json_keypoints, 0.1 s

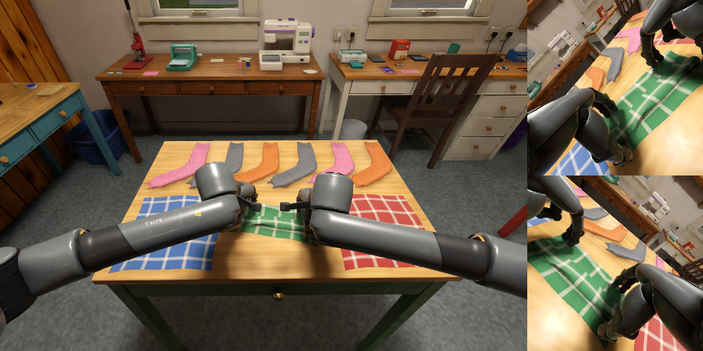R 545 -158 154, -6 1 -100, 99 -9 -6, 69, tips 17 4 123, 27 89 125, 6 90 125, -13 41 66. L 583 8 153, -4 5 -100, -91 41 5, 69, tips 17 -4 124, 27 -89 125, 6 -90 124, -13 -41 67. Base. Head -5 41. Camera 134 -8 688, 75 -7 -66, -9 -100 0
{"right": {"points": [551.7, -159.2, 273.5, 500.3, -154.0, 156.3, 589.2, -162.1, 151.1], "thumb": [17.0, 3.6, 123.4], "index": [27.5, 89.5, 124.6], "middle": [5.6, 89.7, 124.6], "ring": [-13.1, 40.6, 66.2]}, "left": {"points": [587.2, 1.9, 272.9, 542.0, 26.1, 155.6, 623.4, -10.4, 150.7], "thumb": [16.6, -3.9, 123.8], "index": [27.5, -89.5, 124.5], "middle": [5.6, -89.9, 124.5], "ring": [-13.1, -40.5, 66.9]}, "base": [0.0, 0.0, 0.000], "head": [-0.089, 0.721]}

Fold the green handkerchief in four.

{"right": {"points": [555.1, -158.2, 274.6, 509.1, -152.6, 155.2, 598.4, -162.4, 154.1], "thumb": [17.1, 3.4, 123.4], "index": [27.3, 89.7, 124.6], "middle": [5.6, 89.9, 124.6], "ring": [-13.5, 40.6, 66.3]}, "left": {"points": [591.7, -1.8, 274.1, 550.6, 19.9, 154.8, 632.8, -15.5, 153.6], "thumb": [16.8, -3.8, 123.9], "index": [27.3, -89.7, 124.5], "ring": [-13.5, -40.5, 66.3]}}
